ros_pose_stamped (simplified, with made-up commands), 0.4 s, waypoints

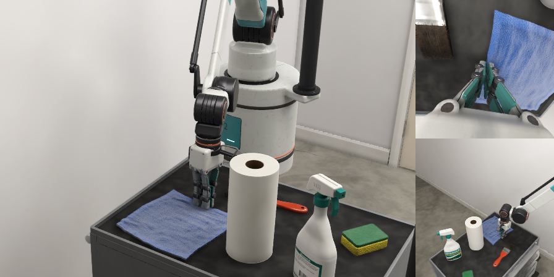R 586 379 982, 7 1 -100, 98 20 7, 5. Camera 1628 1509 1927, -61 -66 -45, -74 67 2
pose: {position: {x: 0.5859, y: 0.3794, z: 0.9820}, orientation: {x: 0.631, y: 0.775, z: 0.026, w: 0.025}}
gripper: {position: 0.0049}

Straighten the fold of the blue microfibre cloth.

pose: {position: {x: 0.5888, y: 0.3790, z: 0.9807}, orientation: {x: 0.631, y: 0.775, z: 0.026, w: 0.025}}
gripper: {position: 0.0000}
